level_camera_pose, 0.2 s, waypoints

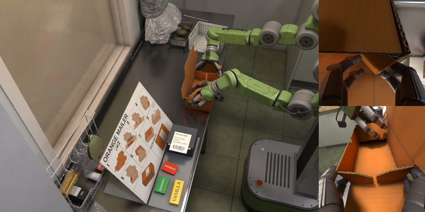R 199 1165 1203, -20 54 -81, -94 12 31, 126, tips 18 -72 145, 18 81 140, -18 81 143, -18 -65 148. L 106 1139 1040, -67 71 21, -30 1 -96, 44, tips 18 28 146, 18 -32 147, -18 -27 146, -18 27 146. Base. Camera 1998, -4 75 66, 100 5 0
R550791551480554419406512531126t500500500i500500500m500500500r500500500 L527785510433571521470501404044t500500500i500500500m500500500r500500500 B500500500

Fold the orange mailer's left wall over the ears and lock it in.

R550791550481555419406512530121t501514504i500482507m500442508r500550500 L526786510433571522470501404021t500489497i500515497m500515496r500484496
